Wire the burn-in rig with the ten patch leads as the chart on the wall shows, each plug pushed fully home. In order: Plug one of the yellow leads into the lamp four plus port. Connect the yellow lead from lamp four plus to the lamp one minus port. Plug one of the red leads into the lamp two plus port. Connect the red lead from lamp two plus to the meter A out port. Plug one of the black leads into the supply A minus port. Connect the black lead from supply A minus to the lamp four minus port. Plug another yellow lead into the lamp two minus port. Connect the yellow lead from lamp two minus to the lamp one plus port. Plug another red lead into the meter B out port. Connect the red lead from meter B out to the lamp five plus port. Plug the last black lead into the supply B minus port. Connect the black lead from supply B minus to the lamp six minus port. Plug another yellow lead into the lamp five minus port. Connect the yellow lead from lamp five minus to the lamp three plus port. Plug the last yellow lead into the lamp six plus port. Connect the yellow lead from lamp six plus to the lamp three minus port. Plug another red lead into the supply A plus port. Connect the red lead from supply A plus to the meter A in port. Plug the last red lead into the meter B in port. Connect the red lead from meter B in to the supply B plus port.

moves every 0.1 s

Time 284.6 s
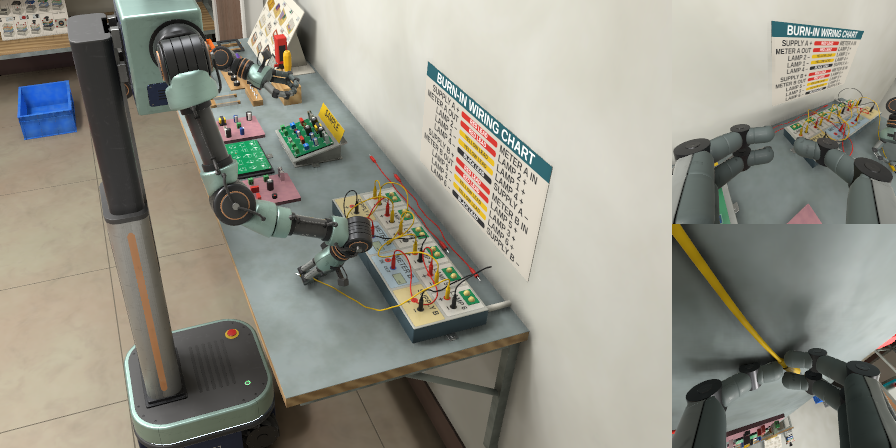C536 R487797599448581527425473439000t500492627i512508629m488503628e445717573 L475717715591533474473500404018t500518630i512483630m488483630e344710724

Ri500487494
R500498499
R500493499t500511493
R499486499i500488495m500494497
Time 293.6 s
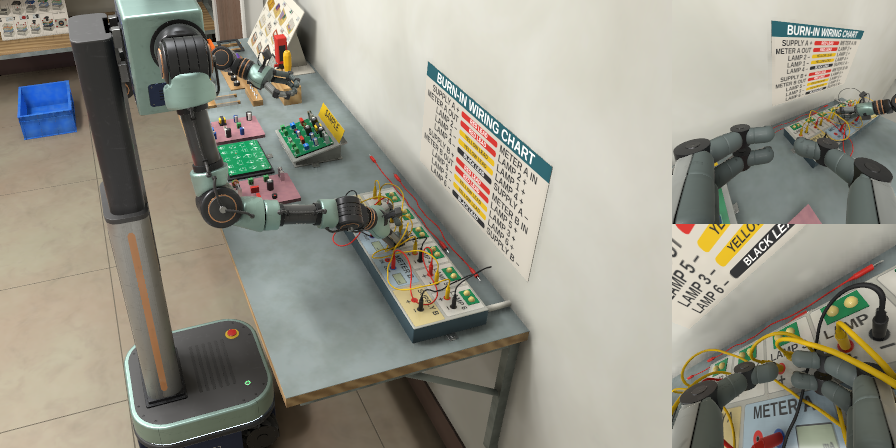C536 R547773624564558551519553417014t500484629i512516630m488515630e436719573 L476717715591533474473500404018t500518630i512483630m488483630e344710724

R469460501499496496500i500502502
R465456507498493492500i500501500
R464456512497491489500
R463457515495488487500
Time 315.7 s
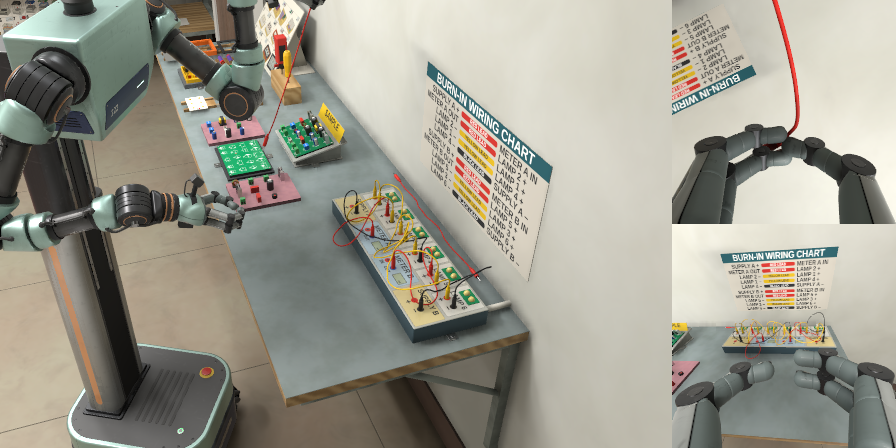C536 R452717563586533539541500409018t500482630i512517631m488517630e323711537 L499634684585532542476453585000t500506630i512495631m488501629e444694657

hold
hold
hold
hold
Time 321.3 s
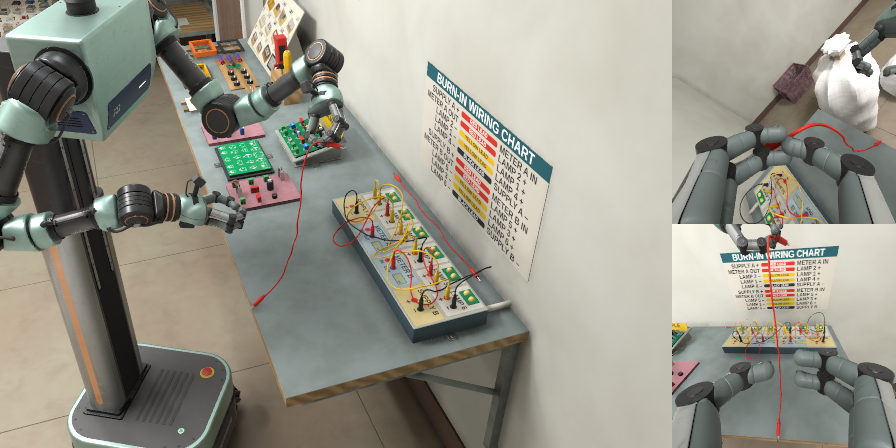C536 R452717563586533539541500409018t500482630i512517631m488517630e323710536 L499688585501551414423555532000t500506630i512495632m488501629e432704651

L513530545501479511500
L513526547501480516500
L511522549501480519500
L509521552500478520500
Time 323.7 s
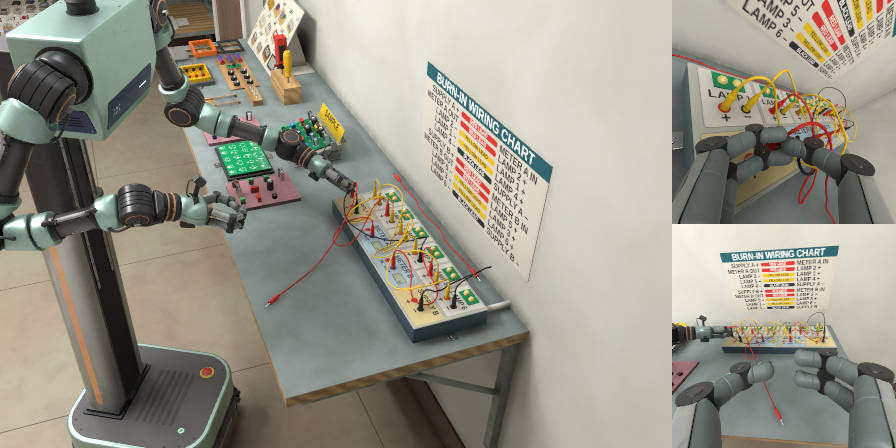C536 R452717563586533539541500409018t500482630i512517631m488517630e323711537 L517770666580536452483437424000t500506630i512495632m488502629e396719698

L499499500500500500500m500503498
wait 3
L499498499
L499497499
hold
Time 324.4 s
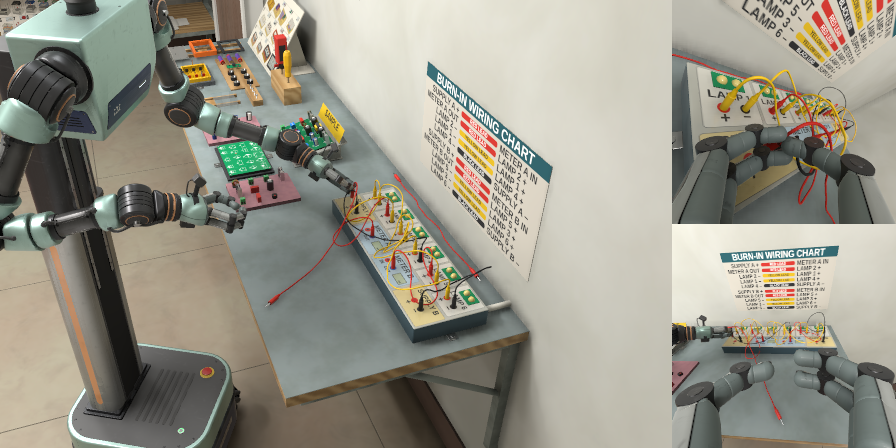C536 R452717563586533539541500409018t500482630i512517631m488517630e323711537 L517770665580536452483437424000t500506630i512495632m488501629e396719697

hold
hold
L498501499498501495500
L498504498496501491500
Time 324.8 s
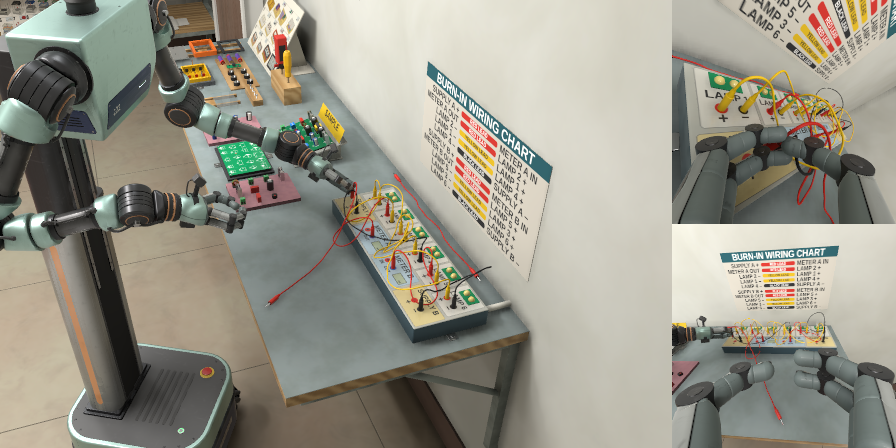C536 R452717563586533539541500409018t500482630i512517631m488517630e323711537 L517770665581534451481437425000t500506630i512495632m488501629e396719697

L499506499497500492500
L499506500
L499505500
L499505500
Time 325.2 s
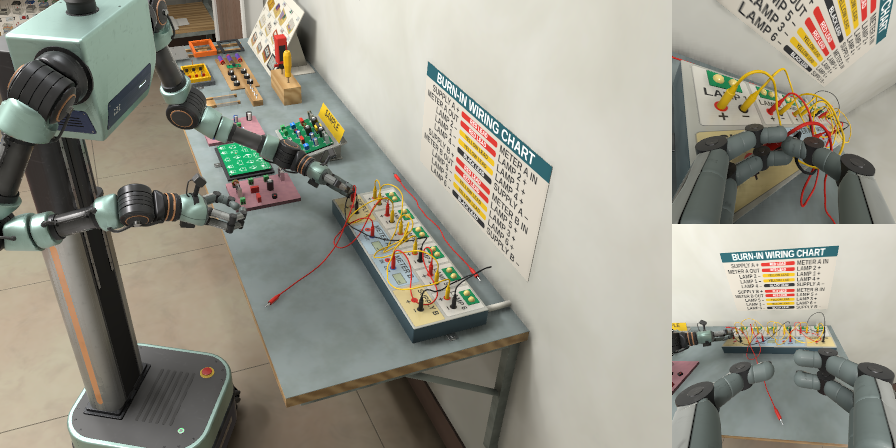C536 R452717563586533539541500409018t500482630i512517631m488517630e323711537 L517773665583527451477436427000t500506630i512495632m488501629e398719695

L499506500
L499506500
L499504500
Lt500491493i500510494
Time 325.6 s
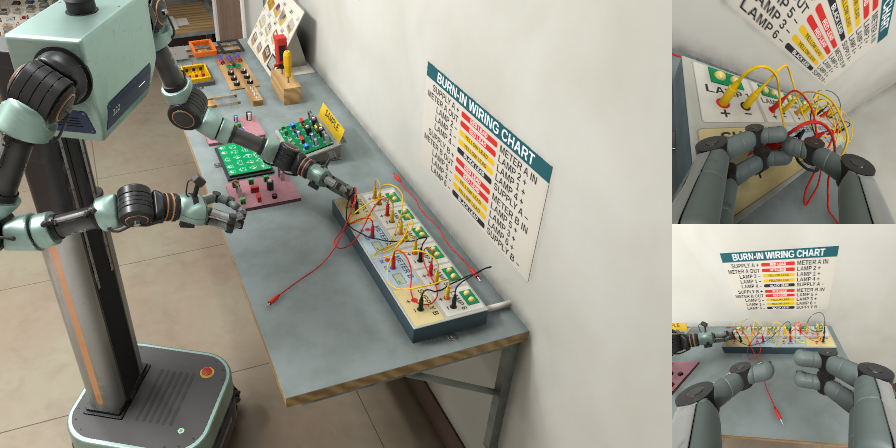C536 R452717563586533539541500409018t500482630i512517631m488517630e323711537 L517774665583526451476436427000t500507630i512495632m488501629e399719694

Lt500489492i500511494m500505497
Lt500488491i500512493m500506496
L499502500500500501500t500485489i500514491m500508494
L499502500502500505500t500484487i500515490m500509493
L498502500505500509500t500483487i500516490
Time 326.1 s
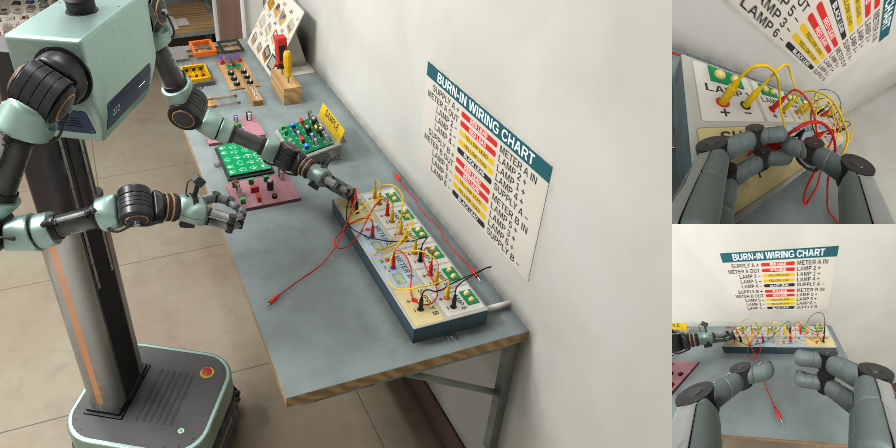C536 R452717563586533539541500409018t500482630i512517631m488517630e323711537 L517774665582529451478436426000t500506630i512495631m488502629e399719694

L498502501507500512500m500509493
L498502502508500513500
L498503503508500513500
L498503503508500513500
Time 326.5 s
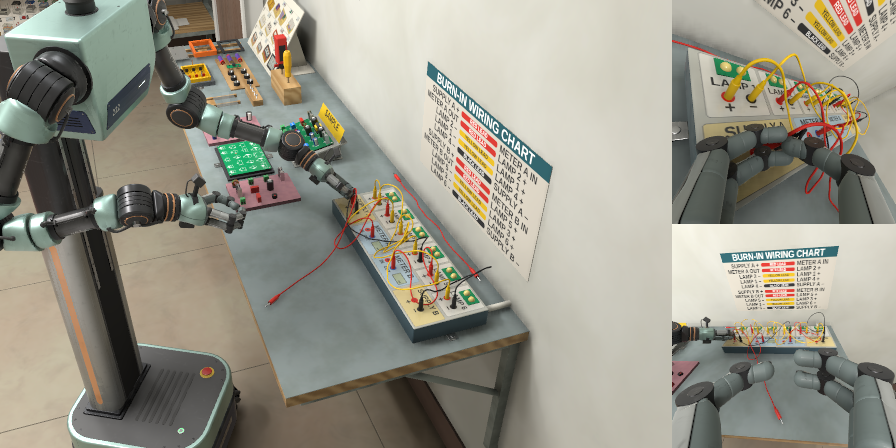C536 R452717563586533539541500409018t500482630i512517631m488517630e323711537 L517775664576547454488442420000t500506630i512495631m488502629e398719696

L497504503507499513500
L497508504505499509500
L497510505
L496512504
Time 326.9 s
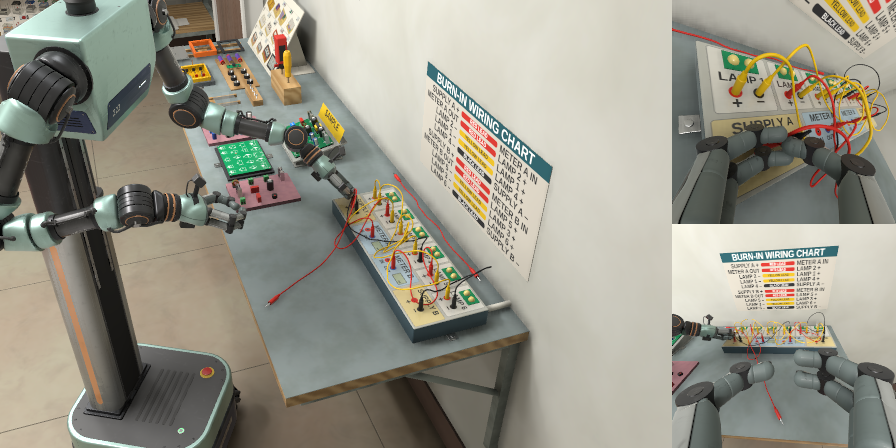C536 R452717563586533539541500409018t500482630i512517631m488517630e323711537 L517776665570558458494446416000t500507630i512495631m488502629e400719696

L496515504
L496516503
L496516503
L498512503
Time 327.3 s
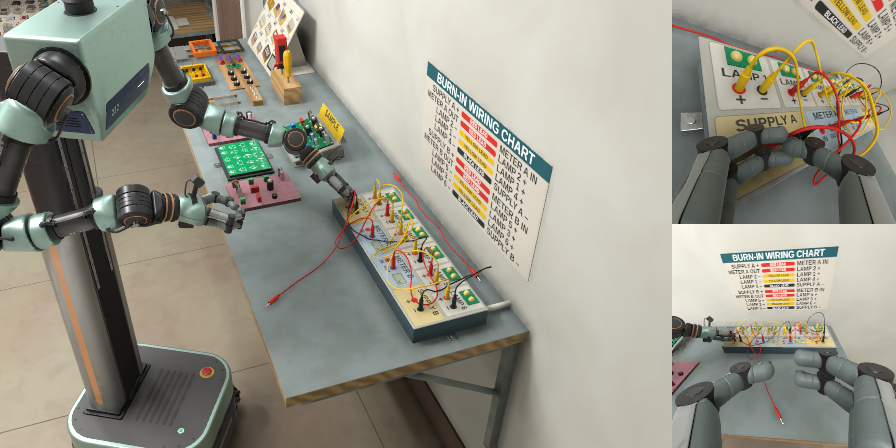C536 R451717563586533539541500409018t500482630i512517631m488517630e323711537 L516778666571557458494446416000t500507630i512495631m488503629e401719695

hold
hold
hold
L498505501500500501500
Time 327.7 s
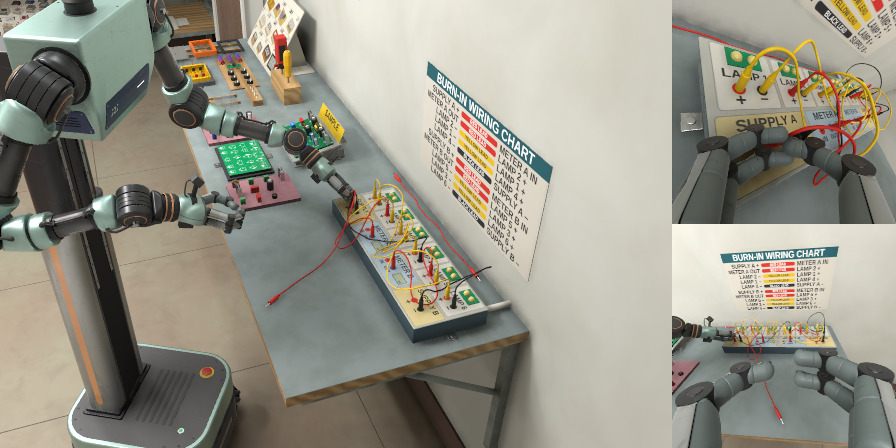C536 R451717563586533539541500409018t500482630i512517631m488517630e323711537 L516778666571557458494446416000t500507630i512495631m488503629e401719695

L499498500500500500500t500483487i500515491
L499497500t500489491i500509494m500502496
Lt500502497i500497498m500490500
Lt500510499i500489499m500485501
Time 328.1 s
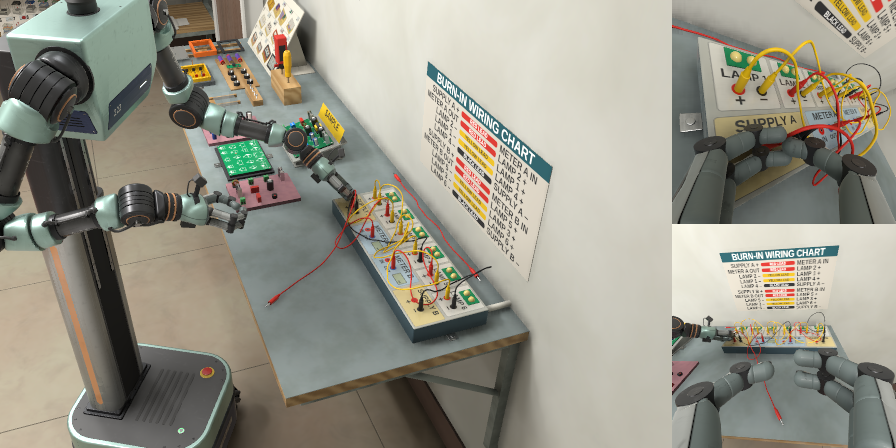C536 R452717563586533539541500409018t500482630i512517631m488517630e323711537 L517777666571557458494446416000t500507630i512494631m488501628e400719696

Lt500512500i500488500
Lt500512501i500489500m500487502
Lt500508501i500495501
Lt500506501
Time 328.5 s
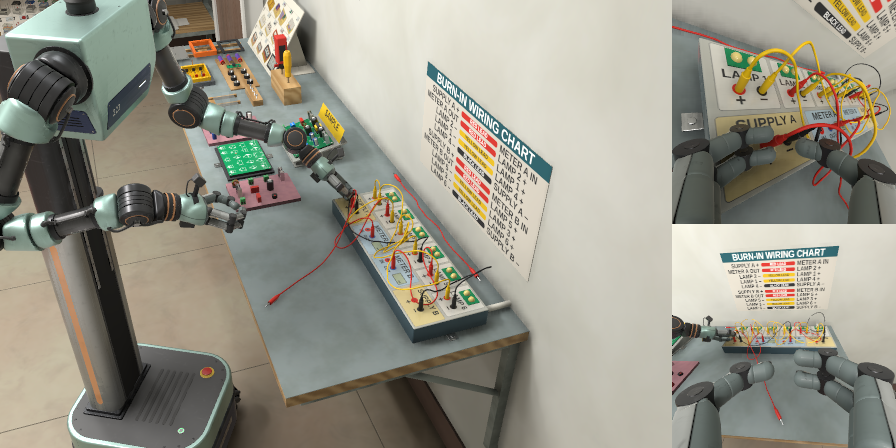C536 R452717563586533539541500409018t500482630i512517631m488517630e323711537 L516777666571557458494446416020t500520629i512482630m488484630e400719696

Li500501500
L499499500t500501500i500501500
L498499500
L498499501t500498500
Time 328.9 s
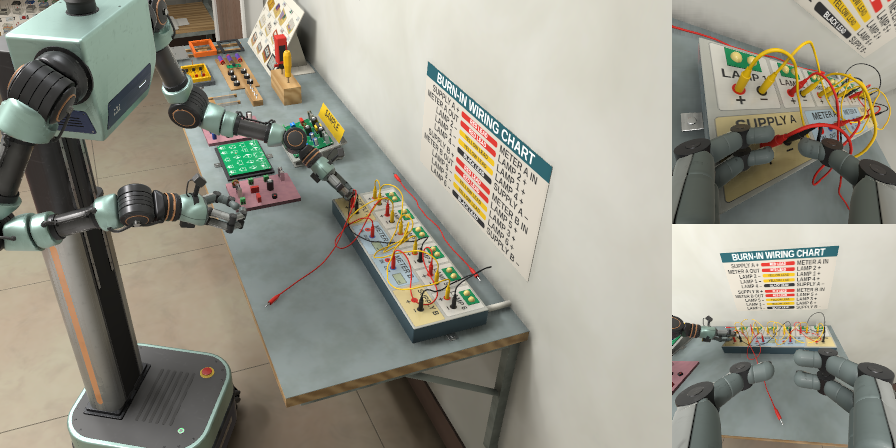C536 R452717563586533539541500409018t500482630i512517631m488517630e323711537 L516777666571557458494446416022t500522629i512483631m488483630e400719696

L497499501t500498500
L496497502t500497500
R498501499499500501500 L494495503
R496509490496501506500 L488486503t500498500
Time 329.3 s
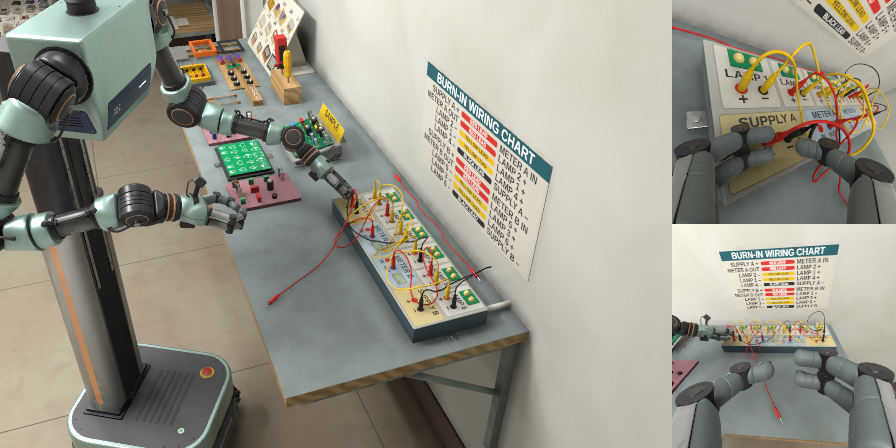C536 R452718563586535538541500409018t500482630i512517631m488517630e323711536 L514776667571557458494446416019t500519629i512483631m488483630e398719697

R494518480492501512500 L482476503
R492528470486502520500 L474467498501502498500
R490535462482503526500 L469460491502504496500
R490538458480504528500 L466457485504507493500
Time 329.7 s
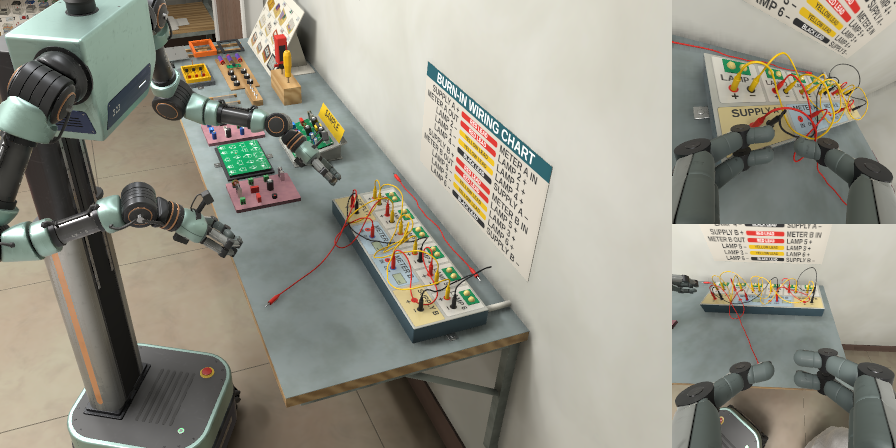C536 R448731549571566525539493408018t500482630i512517631m488517630e328707522 L503761665571556457489448415018t500518629i512483631m488483630e387717705

R490540456479504530500 L465456481505510490500
R490541458479504530500 L465458477506512487500
R490541459480503530500 L466460475507513486500
R490543459480503530500 L465460473508514485500
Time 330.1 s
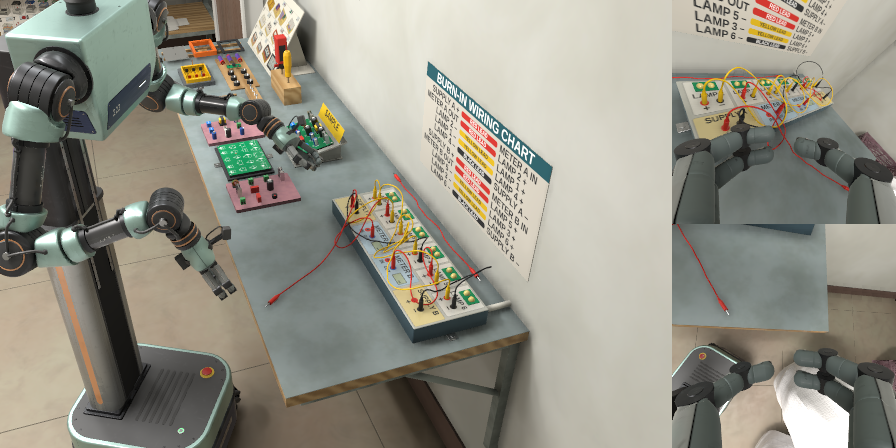C536 R444749530538593499539483410018t500482630i512517631m488517630e343715527 L489744655573547450466461414018t500518629i512483631m488483630e373714711

R491544458479503530500 L465460472508515485500
R491544459479503530500 L466460471508515485500
R490544460479504531500 L467460471509515484500
R491542463480503529500 L469464474508515485500
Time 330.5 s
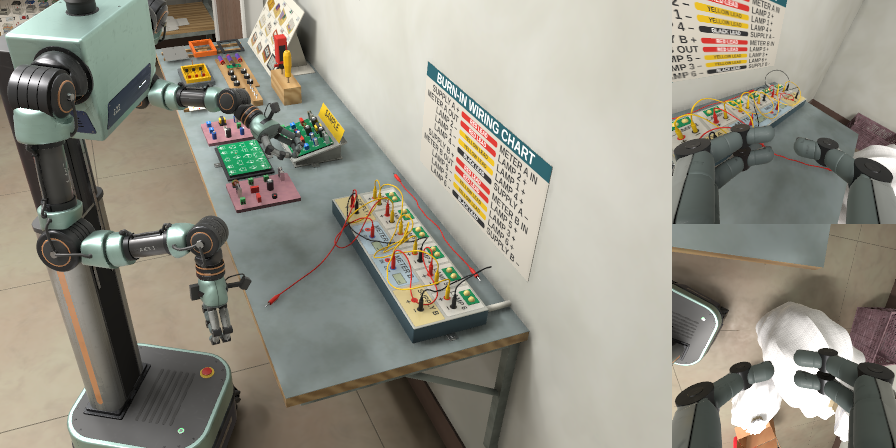C536 R439768512495595470543476413018t500482630i512517631m488517630e361722540 L475727643571538440442482420018t500518629i512483631m488483630e363711711

R492540465481502528500 L472467476507514486500
R493534471484501523500 L477473480506512488500
R494528476488501518500 L481478483505510490500
R496517486493500510500 L488486490503507494500
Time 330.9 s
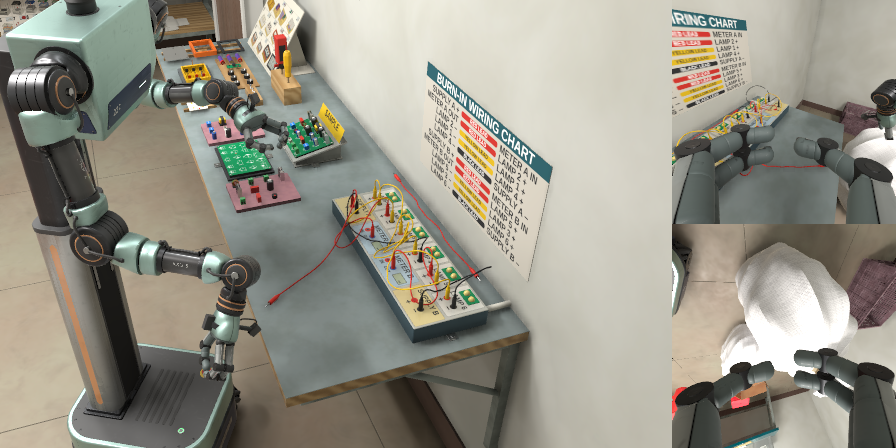C536 R435780500468583454549473417018t500482630i512517631m488517630e377721544 L467718636567533433430498429018t500518629i512483631m488483630e357710708

L494494496
L498498500500501499500
hold
R499500501
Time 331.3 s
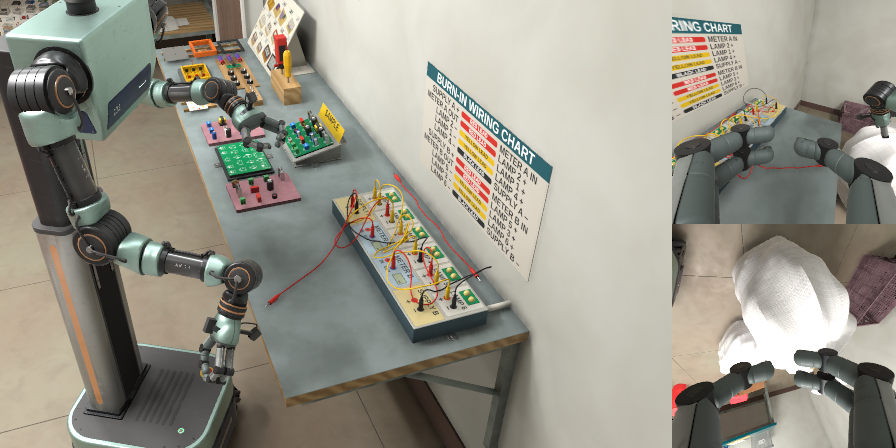C536 R435781499466581452550473418018t500482630i512517631m488517630e379720545 L466716635566532432428500431018t500518629i512483631m488483630e356710709

R499500500500500500500
hold
L499500500
hold
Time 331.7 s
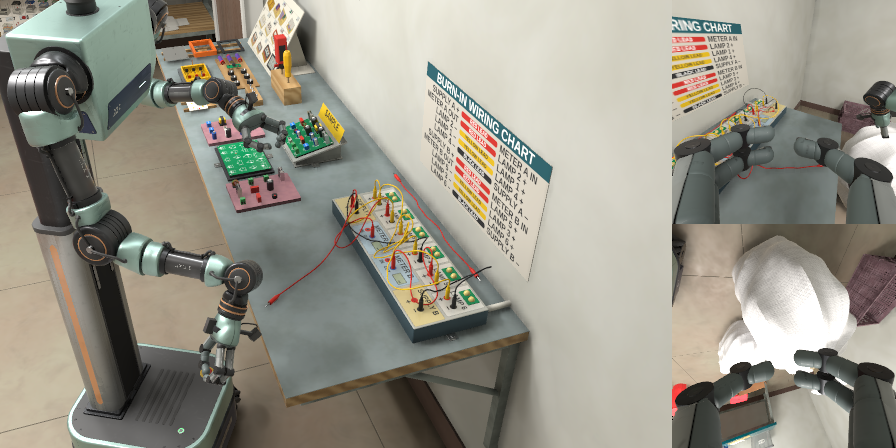C536 R435781499466581452550473418018t500482630i512517631m488517630e379720545 L466717635566532432428500431018t500518629i512483631m488483630e356710709

hold
hold
B500502500
B501509500
B503520500
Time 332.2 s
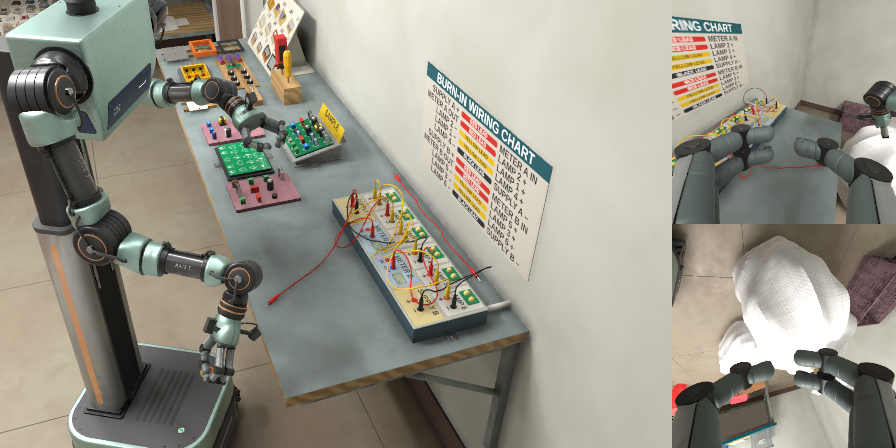C536 R435782500466581452550473418018t500482630i512517631m488517630e379720546 L466717635566532432428500431018t500518629i512483631m488483630e357710710

B505532500
B507542500
B508550501
B509558501
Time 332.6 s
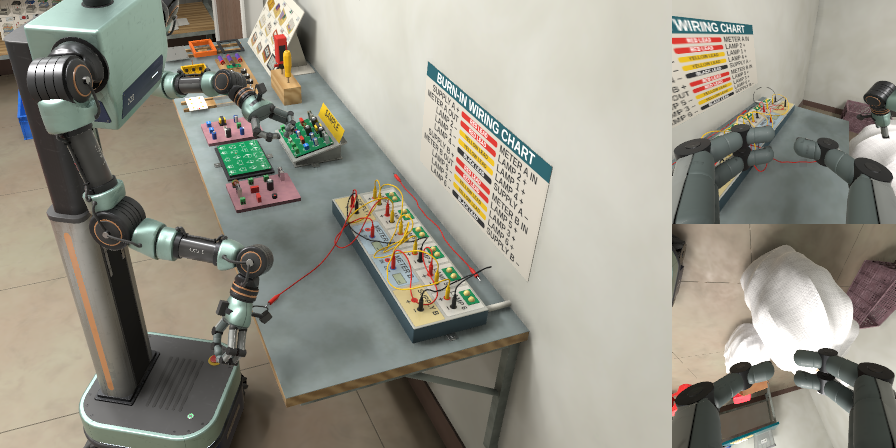C536 R441781516466581452550473418018t500482630i512517631m488517630e385721562 L472717651566532432428500431018t500518629i512483631m488483630e363710726

B509563500
B510567500
L499499501 B510569501
B510568501
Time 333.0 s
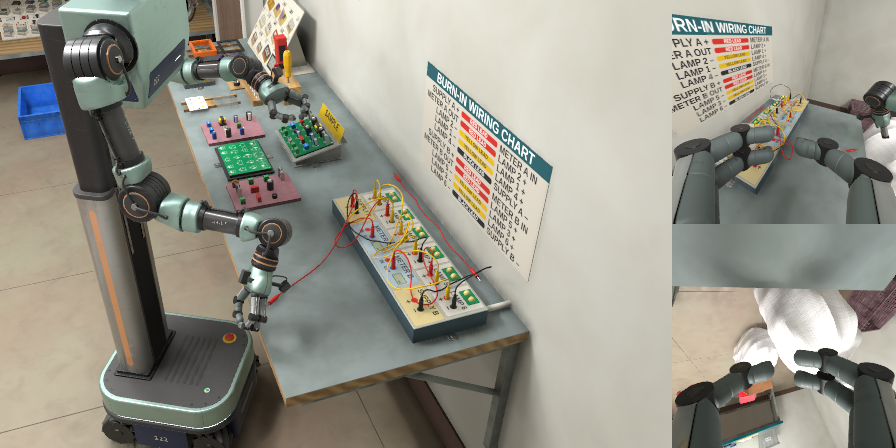C536 R451781542466581452550473418018t500482630i512517631m488517630e394720587 L481717678566532432428500430018t500518629i512483631m488483630e371710751

R500499501 B510566500
B509561500
B508556500
B507549501
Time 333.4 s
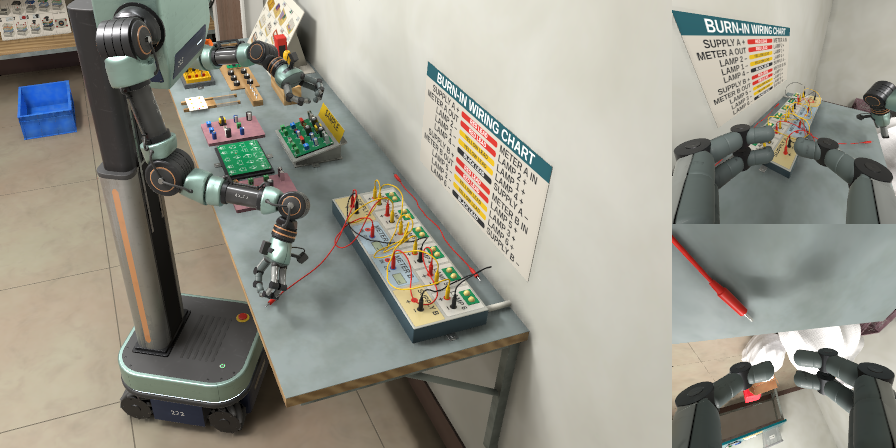C536 R460781567466581452550472418018t500482630i512517631m488517630e403720613 L490717704566532432428500431018t500518629i512483631m488483630e380710777

B506538501
B505528500
B503517500
hold
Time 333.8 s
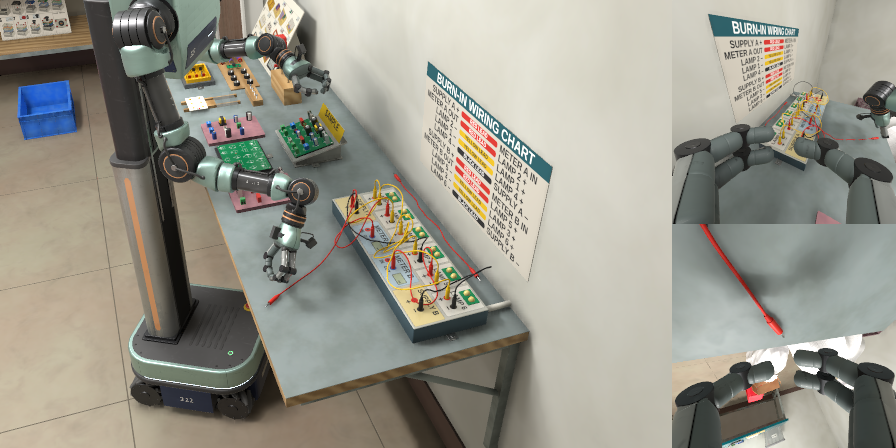C536 R464781580466581452550472418018t500482630i512517631m488517630e408720625 L494717716566532432428500430018t500518629i512483631m488483630e384710788

hold
hold
hold
hold
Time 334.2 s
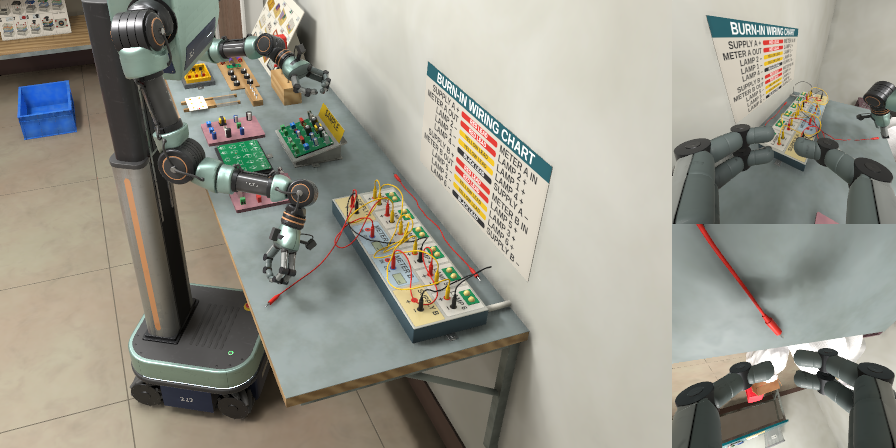C536 R464781579466581452550473418018t500482630i512517631m488517630e407720625 L494717715566532432428500430018t500518629i512483631m488483630e384710789

hold
hold
hold
hold
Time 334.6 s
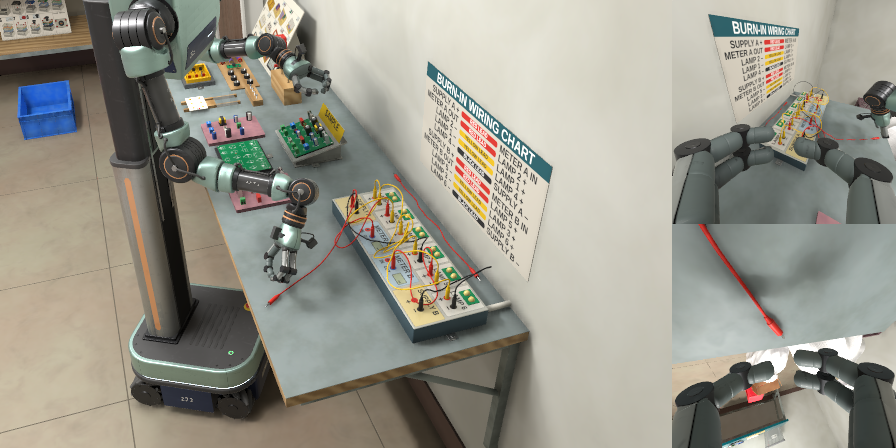C536 R464781579466581452550473418018t500482630i512517631m488517630e408720625 L494717716566532432428500430018t500518629i512483631m488483630e384710789

R499488500
R499481500
R499499500
R498525501
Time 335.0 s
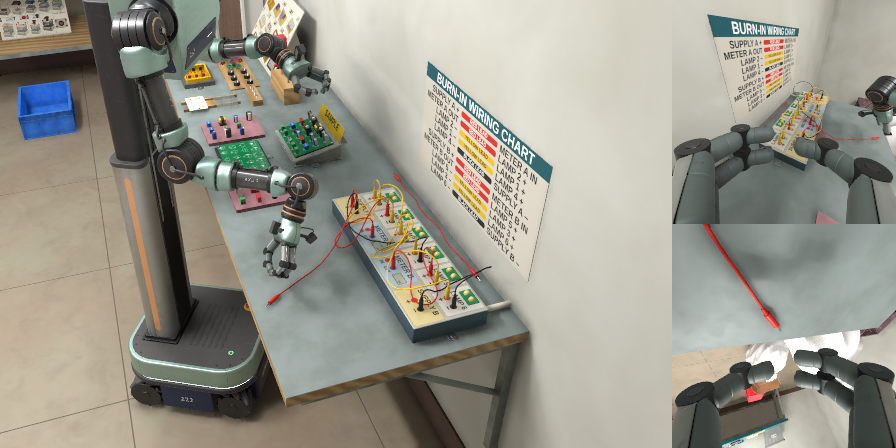C536 R464778579466581452550472418018t500482630i512517631m488517630e407721624 L494717715566532432428500430018t500518629i512483631m488483630e384710789

R498533501
R499526500
R499514500
R499504501
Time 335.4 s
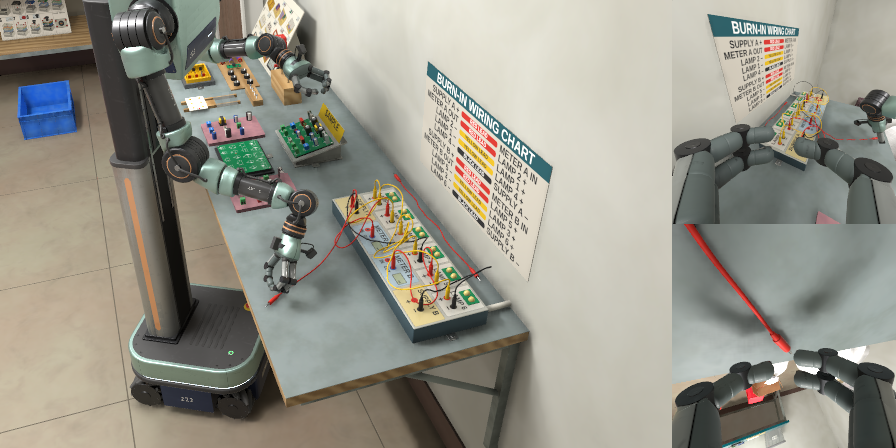C536 R464789579465581452550473418018t500482630i512517631m488517630e410720625 L494717715566532432428500430018t500518629i512483631m488483630e384710789

hold
hold
hold
hold
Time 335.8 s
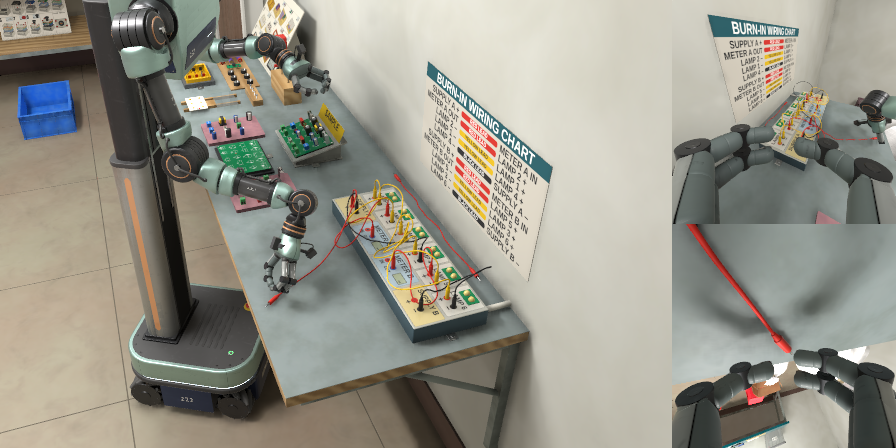C536 R464789580466581452550473418018t500482630i512517631m488517630e409720625 L494717715566532432428500430018t500518629i512483631m488483630e384710789

R501508502
R502515503
R502515503
R501512501
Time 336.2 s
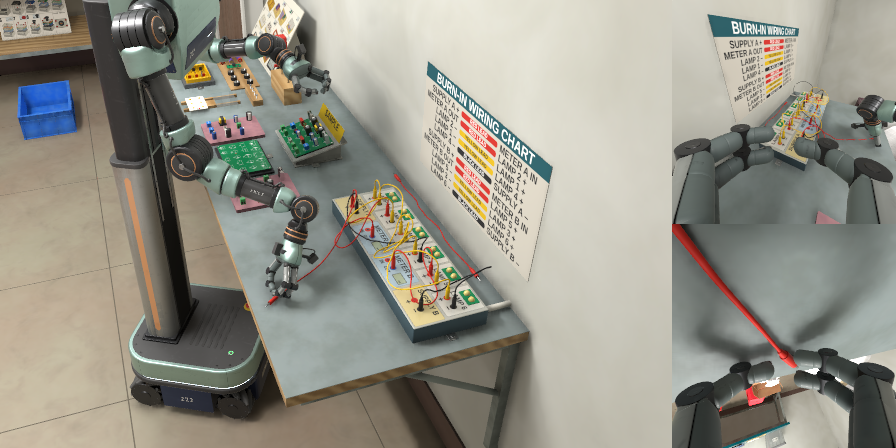C536 R465795581466581452550473418018t500482630i512517631m488517630e412720626 L494717715566532432428500430018t500518629i512483631m488483630e384710789

R500508500
R499504500
R499504500
R499504500500500499500t500505500i500495500m500495500
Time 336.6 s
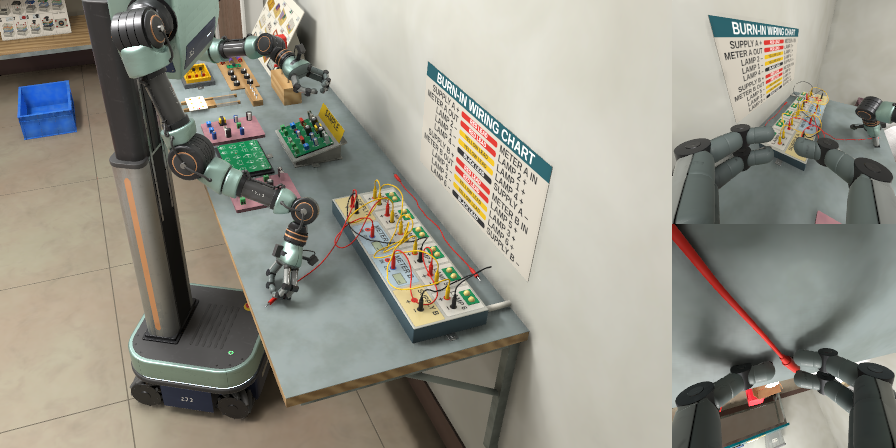C536 R465796581466581452550473418017t500483629i512517631m488517630e413719626 L494717716566532432428500430018t500518629i512483631m488483630e384710788

hold
Ri500495500m500495500
R500503498t500504501i500495500m500495500
Ri500495500m500495500
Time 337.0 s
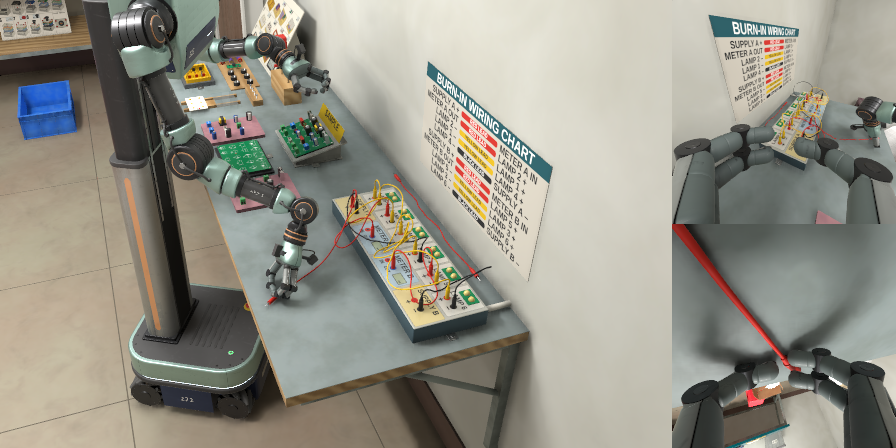C536 R465796581466581453551474418007t500487629i512511631m488511631e413719626 L494717716566532432428500430018t500518629i512483631m488483630e384710788

Rt500504500i500495500m500495500
Rt500504500i500495500m500495500
Rt500504500i500495500m500496500
Rt500502500i500499501
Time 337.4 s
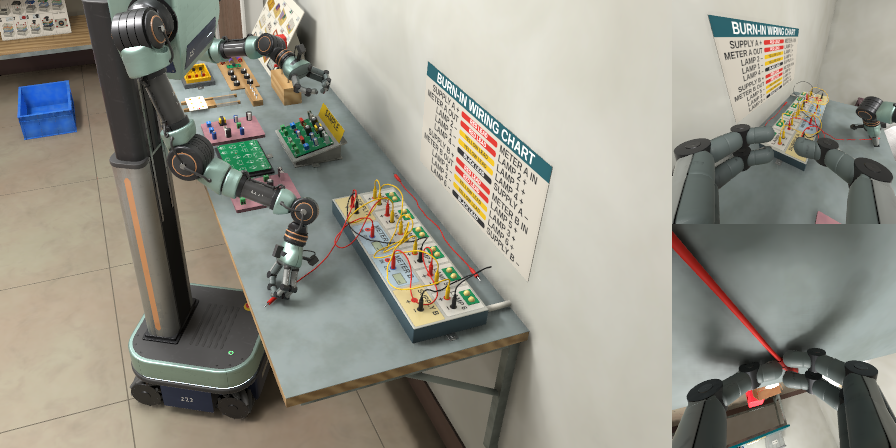C536 R465796580467581452550472418000t500490630i512507630m488505631e413719626 L494717716566532432428500430018t500518629i512483631m488483630e384710788

Rt500505496i500497498m500497497
Rt500511491i500492495m500493494
Rt500515488i500488493m500490492
R499499500t500514489m500492495
